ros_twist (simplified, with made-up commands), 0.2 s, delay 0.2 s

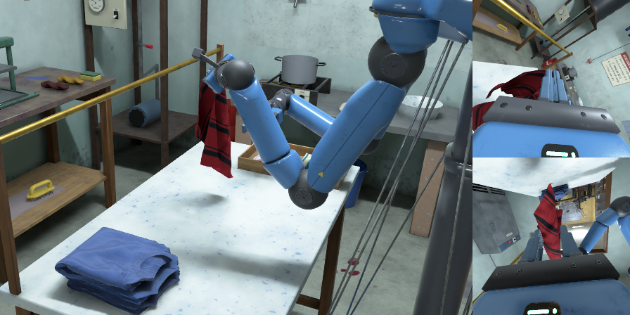R 515 -130 191, 17 96 -21, -98 17 0, 36. L 566 61 407, 63 -75 -22, -45 -58 68, 2. Base. Camera -20 1340 759, 34 -86 -39, -92 -39 5

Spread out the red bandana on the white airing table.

right_twist: {linear: {x: 0.000, y: 0.000, z: 0.000}, angular: {x: 0.00, y: 0.00, z: 0.00}}
right_gripper: {position: 0.036}
left_twist: {linear: {x: -0.006, y: -0.007, z: -0.056}, angular: {x: -0.02, y: 0.07, z: 0.00}}
left_gripper: {position: 0.000}
cmd_vel: {linear: {x: 0.000, y: 0.000}, angular: {z: 0.00}}
